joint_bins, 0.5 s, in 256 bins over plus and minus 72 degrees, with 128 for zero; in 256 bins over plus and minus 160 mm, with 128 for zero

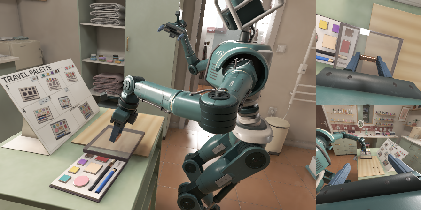R joints 51 47 1 111 -58 85 -38, 391 -196 413, 15 96 -24, 95 -8 29, 110. L joints 61 76 -67 112 -109 73 36, 456 367 68, 30 -1 -95, -1 -100 0, 47. Torso joints 344. Base. Camera 191 988 460, 18 -91 -37, -97 -22 8

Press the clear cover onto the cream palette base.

128 128 128 128 128 128 128 255 125 137 132 101 144 119 88 89 128 128 128 128
